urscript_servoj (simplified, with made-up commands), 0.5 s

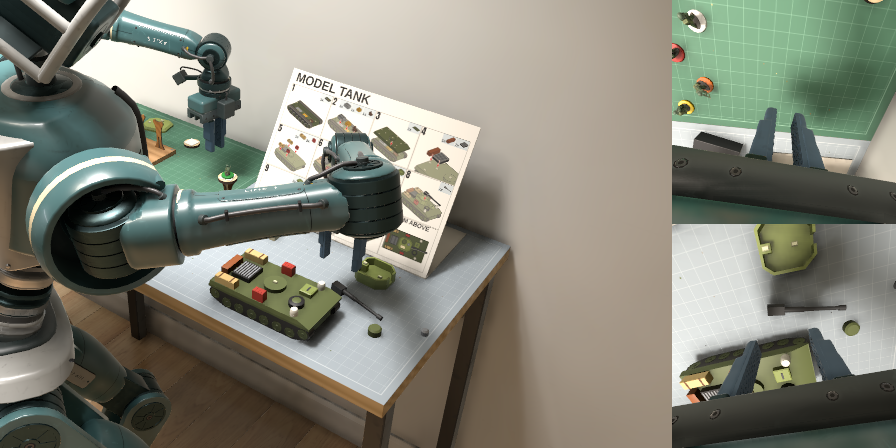R joints 101 25 -112 95 -82 72 38, 467 -93 93, 0 -1 -100, 47 -88 1, 55. L joints 99 73 -109 106 -90 80 -35, 418 378 92, -1 0 -100, 92 38 -1, 18. Torso joints 372. Base. Camera -118 -1010 888, 44 71 -56, 87 -48 7
right: servoj([1.7544, 0.4438, -1.9589, 1.6598, -1.4277, 1.2582, 0.6709])
right: rq_move(127)
left: servoj([1.7216, 1.2660, -1.9000, 1.8418, -1.5747, 1.3879, -0.6113])
left: rq_move(213)
set_torso([0.372])
set_base([0.000, 0.000, 0.0000])

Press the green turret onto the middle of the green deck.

right: servoj([1.6121, 0.2294, -1.9343, 1.1539, -1.4015, 1.2682, 0.4426])
right: rq_move(68)
set_base([0.000, 0.000, -0.0001])
